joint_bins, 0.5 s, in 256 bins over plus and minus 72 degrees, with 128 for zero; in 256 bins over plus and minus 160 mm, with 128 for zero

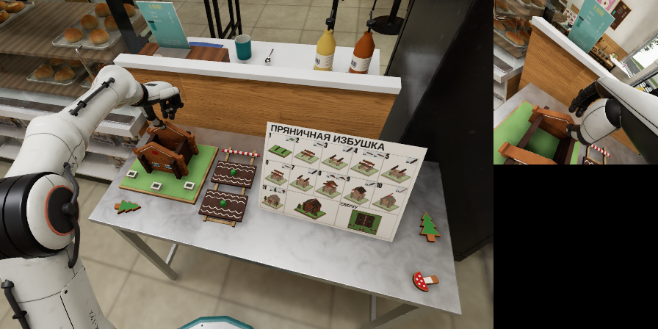R joints -6 28 82 -36 40 29, 805 39 195, 5 -1 -100, 95 -29 5, 27, tips 21 42 177, 34 90 178, 9 90 178, -14 57 94, -30 56 85. Torso joints 528. Base. Camera 96 -279 837, 60 5 -80, -3 -100 -9

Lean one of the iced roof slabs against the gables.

146 114 149 161 113 87 52 128 128 128 128 128 128 128 128 128 128 128 128 128 128 128 128 128 128 128
